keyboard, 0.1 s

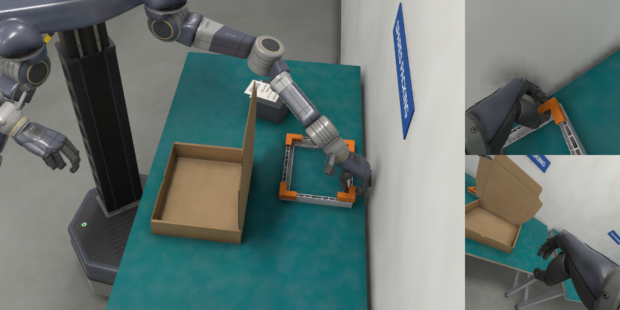R -411 1012 910, 25 97 -9, 91 -26 -33, 27, tips 15 26 124, 23 67 125, 6 68 125, -10 40 66, -21 39 60. L 347 1249 1023, 0 100 0, -99 0 15, 14, tips 14 -31 124, 23 -60 126, 6 -60 126, -10 -42 56, -22 -42 51. Base. Camera 1295, 0 73 68, 100 0 0

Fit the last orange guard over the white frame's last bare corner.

R> x1 L> f1 x14
